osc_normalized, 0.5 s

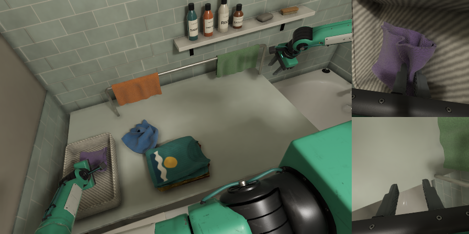R 689 -257 184, 42 10 -90, 91 -5 42, 43. L 559 706 32, 67 0 -74, -74 0 -67, 12. Base. Camera 4 368 820, 66 -10 -74, -29 -95 -13

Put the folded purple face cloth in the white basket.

[0.000, 0.000, 0.000, 0.000, 0.000, 0.000, 0.22, 0.001, -0.012, 0.003, 0.000, 0.000, 0.000, 0.88, 0.000, 0.000, 0.000]
